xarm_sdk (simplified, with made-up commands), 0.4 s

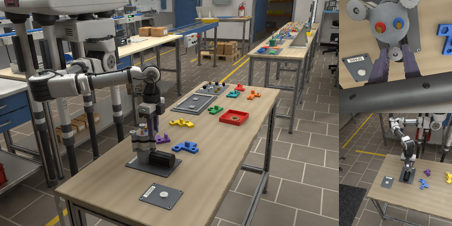R 619 -83 145, 0 -1 -100, -22 98 -1, 23. Base. Camera 1315 -788 628, -61 70 -39, 76 64 -4
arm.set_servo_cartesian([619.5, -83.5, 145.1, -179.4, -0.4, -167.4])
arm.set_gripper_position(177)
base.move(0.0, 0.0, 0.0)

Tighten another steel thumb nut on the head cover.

arm.set_servo_cartesian([618.8, -82.7, 145.1, -179.5, -0.2, -191.5])
arm.set_gripper_position(0)
base.move(-0.1, -0.1, 0.0)
